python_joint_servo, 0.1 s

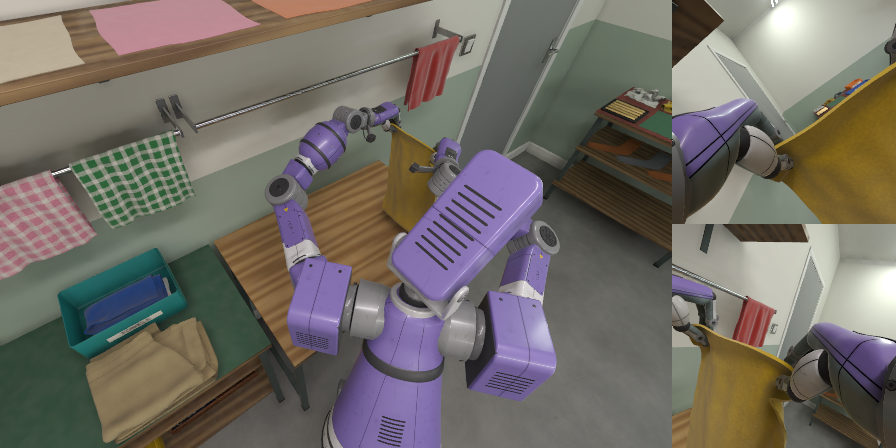R joints 109 25 -61 114 18 -98 83, 593 -29 437, 65 16 -75, 75 -29 59, 0, tips 17 48 121, 22 57 126, 4 54 124, -12 50 122. L joints 118 37 -68 69 97 -41 -13, 712 100 439, 45 -38 -81, -61 53 -59, 0, tips 15 -42 124, 22 -51 126, 3 -49 126, -13 -47 122. Torso joints 437. Base. Camera -274 98 1052, 65 13 -75, 22 -98 2
right.servo_j([1.902, 0.432, -1.057, 1.998, 0.307, -1.717, 1.445])
right.gripper.move(0.000)
right.move_thumb(0.017, 0.048, 0.121)
right.move_index(0.022, 0.057, 0.126)
right.move_middle(0.004, 0.054, 0.124)
right.move_ring(-0.012, 0.050, 0.122)
left.servo_j([2.063, 0.638, -1.190, 1.207, 1.691, -0.711, -0.227])
left.gripper.move(0.000)
left.move_thumb(0.015, -0.042, 0.124)
left.move_index(0.022, -0.051, 0.126)
left.move_middle(0.003, -0.049, 0.126)
left.move_ring(-0.013, -0.047, 0.122)
torso.move(0.437)
base.move(0.000, 0.000, 0.000)

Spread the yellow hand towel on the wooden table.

right.servo_j([1.876, 0.403, -1.085, 2.043, 0.273, -1.770, 1.482])
right.move_thumb(0.020, 0.074, 0.106)
right.move_index(0.020, 0.033, 0.115)
right.move_middle(0.005, 0.044, 0.120)
right.move_ring(-0.012, 0.049, 0.122)
left.servo_j([2.040, 0.724, -1.225, 1.313, 1.701, -0.667, -0.205])
left.move_thumb(0.020, -0.078, 0.102)
left.move_index(0.018, -0.025, 0.113)
left.move_middle(0.005, -0.036, 0.118)
torso.move(0.436)
